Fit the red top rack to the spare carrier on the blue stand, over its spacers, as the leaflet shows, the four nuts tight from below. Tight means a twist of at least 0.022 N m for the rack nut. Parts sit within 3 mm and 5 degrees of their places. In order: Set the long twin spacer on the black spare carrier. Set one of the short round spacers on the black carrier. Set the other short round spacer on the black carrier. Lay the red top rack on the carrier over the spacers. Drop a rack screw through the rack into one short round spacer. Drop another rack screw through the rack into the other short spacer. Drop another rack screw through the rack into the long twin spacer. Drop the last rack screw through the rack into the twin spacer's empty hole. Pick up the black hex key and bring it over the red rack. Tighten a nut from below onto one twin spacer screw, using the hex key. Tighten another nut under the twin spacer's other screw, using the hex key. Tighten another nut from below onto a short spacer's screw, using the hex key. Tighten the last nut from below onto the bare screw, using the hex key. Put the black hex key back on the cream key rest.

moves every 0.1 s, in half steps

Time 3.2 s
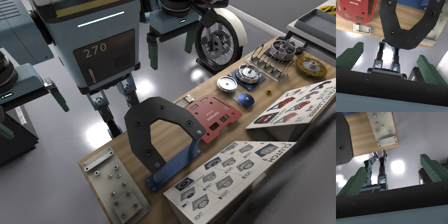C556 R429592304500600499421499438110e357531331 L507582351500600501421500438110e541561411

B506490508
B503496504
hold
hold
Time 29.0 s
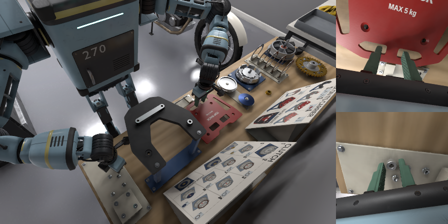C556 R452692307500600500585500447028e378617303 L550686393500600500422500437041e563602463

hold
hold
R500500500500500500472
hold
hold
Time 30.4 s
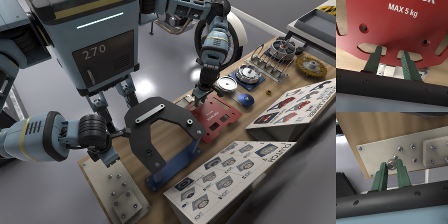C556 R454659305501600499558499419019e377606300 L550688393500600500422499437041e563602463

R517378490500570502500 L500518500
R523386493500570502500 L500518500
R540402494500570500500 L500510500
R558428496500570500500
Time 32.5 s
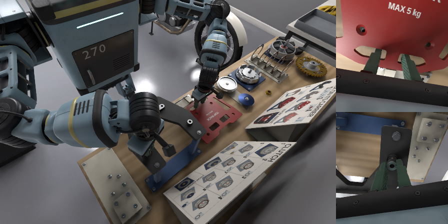C556 R489640305499600500447500415019e413595304 L550691394500600500422500437041e563604462

R502524500
R500512500
R500504500500500500510
hold
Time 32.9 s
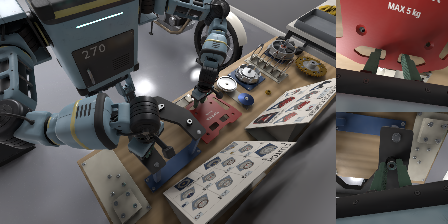C556 R489642305500600500447500415028e413597304 L551691393500600500422500437041e563604462

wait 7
R498500500
hold
hold
hold
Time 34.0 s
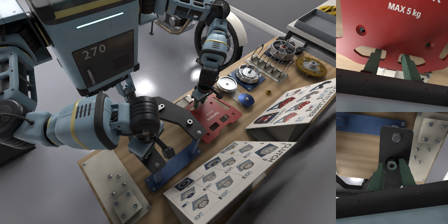C556 R489642305500600500447500415029e413597304 L550691393500600500422500437041e563604462

R498472500 L500500500500500500460
R494444501502500498500
R479440507505498493500
R460454514511498490500
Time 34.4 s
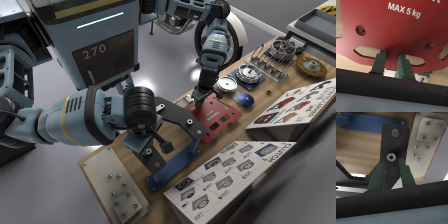C556 R487633306502600502448503415029e410593303 L551691393500600500422499438024e563604462

R448460516516498488500e430496478
R442464516518496485500e422500479
R440464519518496483500e419504485
R440462519518496483500
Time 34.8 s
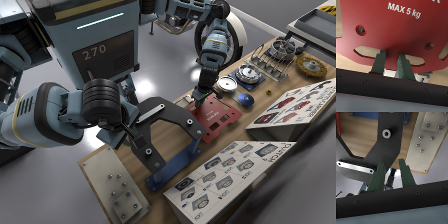C556 R474624310514598514451519415029e394593299 L551691393500600500422499438024e563604462

R438462519518496485500 L502496500495500495500
R442468518518498485500 L502494500489500492500
R465478511511498490500 L502490498486500490500
L502490498486498490500
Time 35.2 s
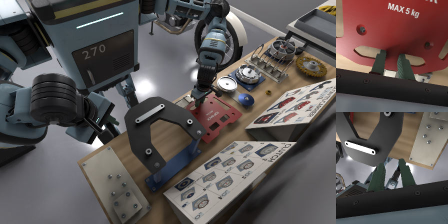C556 R463617313523594524455533417029e379594298 L551690393505600494422500438024e563604465

R500502502 L502490498486498490500e501492518
L502490500486500490500
R500500500 L500486498486500490500
L500478498486500490500
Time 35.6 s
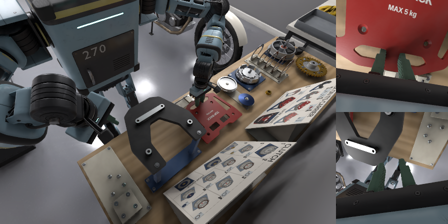C556 R463617313523594525456533417029e380594298 L551689393511598486422500437024e563603469

L502454498
L502432498
L502416498
L500412500
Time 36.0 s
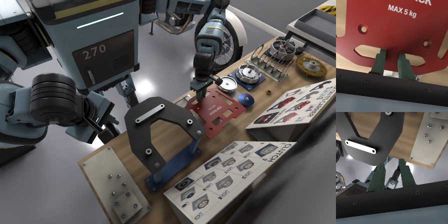C556 R463617313523594525455533417029e380594298 L551676393513598483422499437024e563598473

L500414500e499468520
L500416500e500468516
L502416498495500497500e498470514
L500420500e498474512
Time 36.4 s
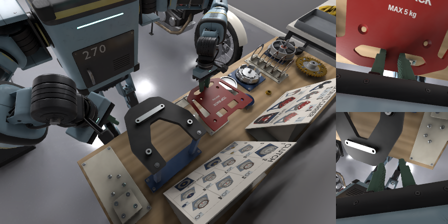C556 R463618313523594525455533417029e380595298 L551659393513598483422500437024e562592476

L502414498e497472510
L500418500e497476508
L502416498e497474507
L502422500e497472505
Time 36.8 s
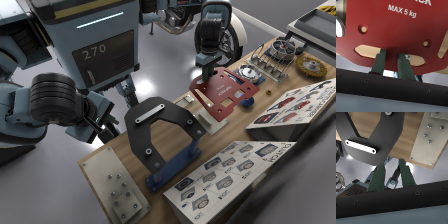C556 R463617313523594525456533417029e380594298 L551640393514597482422499437024e562586478

L500452500e498486502
hold
hold
hold
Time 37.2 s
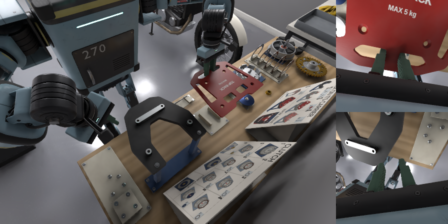C556 R463617313523594525455533417029e380594298 L551635393514597482422500437024e562584477

hold
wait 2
L498494498
hold
hold
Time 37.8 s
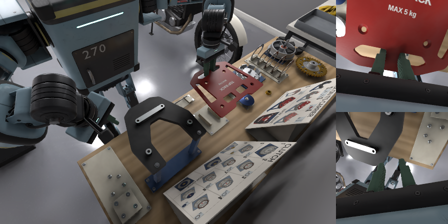C556 R463617313523594525455533417029e380594298 L551635393514597482422499437024e562584477

hold
L462496475
L424498450
L408498438495504497500e507486406
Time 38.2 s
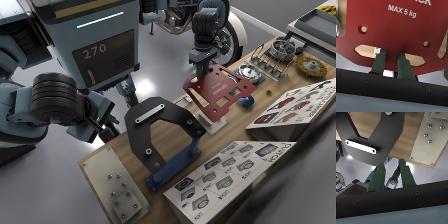C556 R463617313523594525455533417029e380594298 L541635386514597482423500437024e563583469

L411496440e503484407
L411496444e496488402
L411498446496502499500e487490397
L413496444495504497500e479488398
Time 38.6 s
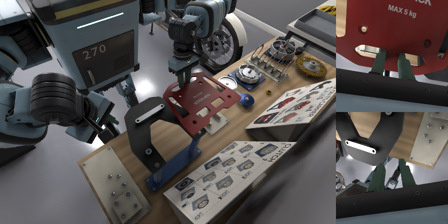C556 R463617313523594525455533417029e380594298 L521635374515597481422500438024e562580446

L411498444e473492397
L415500445e468494404
L422502451e463496412
L429504456e461496423
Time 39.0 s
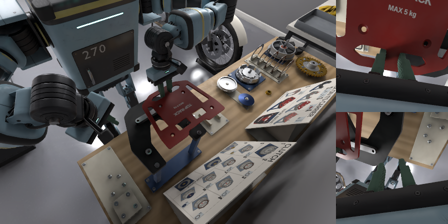C556 R463617313523594525455533417029e380594298 L503636362515597481421500438024e555579424

L435506459e462498431
L440508462e463502439
L442510462e461504443
L444508462e458502447
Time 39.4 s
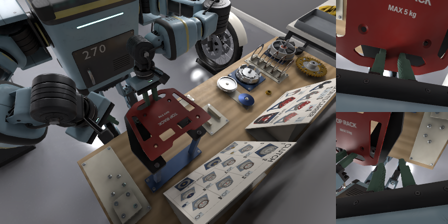C556 R463617313523594525455533417029e380594298 L490639353515597481421500439024e546580409

L447510467e459504451
L467504481e476502471
Le493498491
L502494500
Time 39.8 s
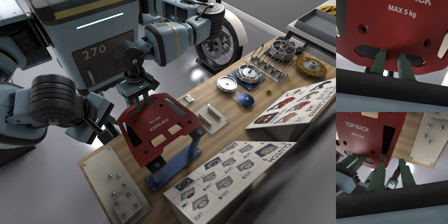C556 R463617313523594525455533417029e380595298 L484641350515597481421500439024e540582402

L502494500493500497500
hold
hold
L503500506497500496500
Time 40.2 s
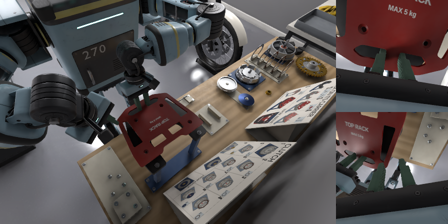C556 R463617313523594525455533417029e380595298 L484641350515597479421499439024e540581402

L506502511497498496500
L504504512
L501502508500498498500
L501502504502500502500
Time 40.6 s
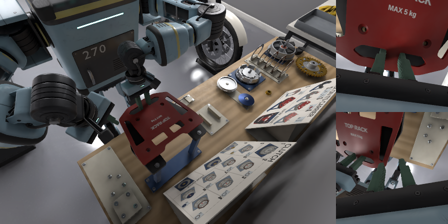C556 R463617313523594525455533417029e380595298 L485642352515597481422500438024e541582403

L500500502505500503500
L500500500507500505500
L498502502509500509500
L498504502514500510500
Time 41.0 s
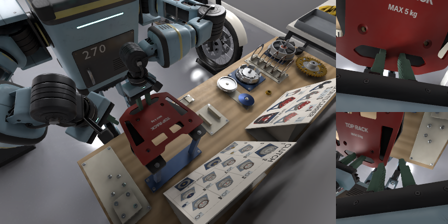C556 R463617313523594525455533417029e380595298 L485643352511599487422500438024e541583403

L498502502514500512500
L498502502514500514500
L498502502514500512500
L498500500509500507500
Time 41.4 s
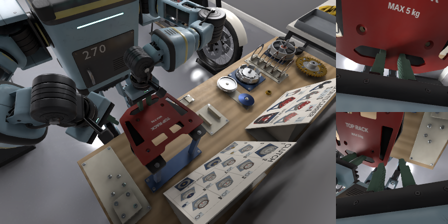C556 R463617313523594525455533417029e380595298 L485643352502600497422500438024e542586404

hold
hold
hold
R505514449495504505500 L500502500505500503512
R510532398490506512500
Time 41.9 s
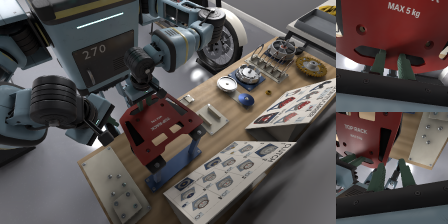C556 R464618309522595523454531417029e380595298 L484644352501600498422500438027e541587403

R511546391490506514500 L500492500500500502500
R511556406488506512500 L500482500498500498500
R510572428487506510500 L500478502497500496500
R509586450487506510500e519518503 L502474502497500496500e501476504
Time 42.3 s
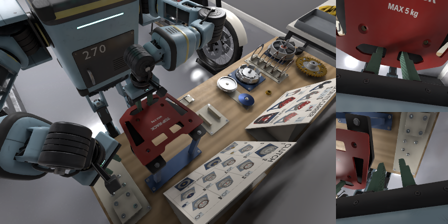C556 R466631288513598515448520417029e387597298 L484641352502600498422500438036e541585403

R507600465487508510500 L509456507498492498500
R509608477489506510500 L519442518500480500500
R510616484489506510500 L544460542500456502500
R510612484489506510500 L570484565501434504500
